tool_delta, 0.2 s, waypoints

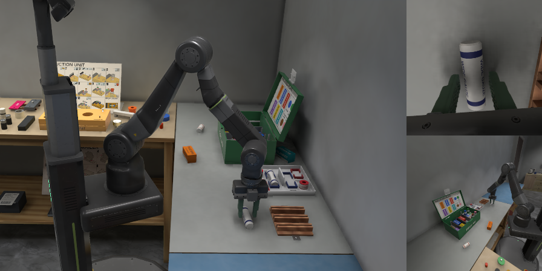R 187 811 1145, 0 100 0, 99 0 11, 39. Base. Camera 1642, 2 42 91, 100 -4 0

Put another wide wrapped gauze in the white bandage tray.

R499500514500500500500 B500500500
